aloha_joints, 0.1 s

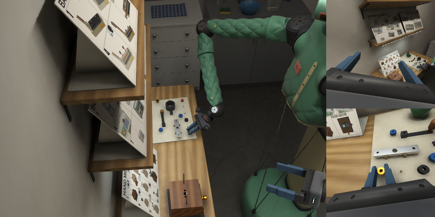R joints 74 41 -126 119 -6 -68 -67, 652 -133 35, 78 11 -62, 14 -99 0, 21. L joints 1 54 54 122 104 -75 144, 528 610 684, 82 -55 -16, -57 -74 -35, 110. Torso joints 895. Base. Camera 863 1073 1495, -4 -70 -72, -99 10 -5
[0.020, 0.935, 0.947, 2.129, 1.823, -1.304, 2.508, 1.00, 1.296, 0.712, -2.199, 2.074, -0.103, -1.184, -1.164, 0.19, 0.895, 0.000, 0.000, 0.000]

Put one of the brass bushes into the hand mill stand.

[0.021, 0.936, 0.946, 2.129, 1.823, -1.304, 2.508, 1.00, 1.303, 0.712, -2.202, 2.079, -0.097, -1.185, -1.163, 0.00, 0.895, 0.000, 0.000, 0.000]
